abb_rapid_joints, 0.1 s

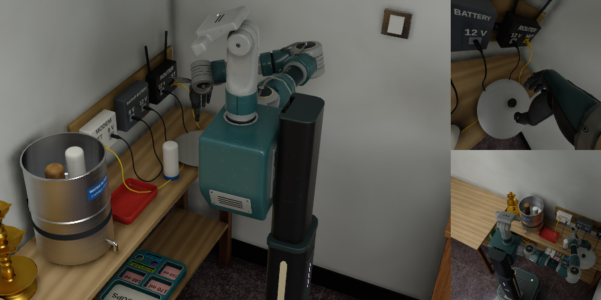R joints 95 100 -108 120 -136 78 -88, 382 -501 175, 0 -1 -100, 45 -89 1, 64, tips 15 7 124, 21 86 125, 4 87 125, -12 87 122, -28 89 109. Torso joints 642. Base. Camera -392 1258 1331, 29 -77 -56, -93 -36 1
MoveAbsJ [94.8,99.8,-107.8,120.2,-136.0,78.3,-88.0], vmax, fine, tool0;
g_MoveTo 64.4;
Set_thumb [14.8,7.1,124.0];
Set_index [20.8,86.2,125.2];
Set_middle [3.9,86.8,124.8];
Set_ring [-12.5,86.9,122.0];
Set_little [-27.6,88.8,109.4];
Set_torso [642.5];
Set_base [0.0,0.0,0.0];

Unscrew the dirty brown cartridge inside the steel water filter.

MoveAbsJ [97.2,96.8,-101.7,123.6,-130.8,89.1,-86.7], vmax, fine, tool0;
g_MoveTo 64.6;
Set_thumb [14.9,7.2,124.0];
Set_index [20.8,86.4,125.2];
Set_middle [3.9,86.6,124.8];
Set_ring [-12.5,86.4,122.0];
Set_little [-27.5,89.1,109.6];
Set_base [-0.1,0.0,0.0];
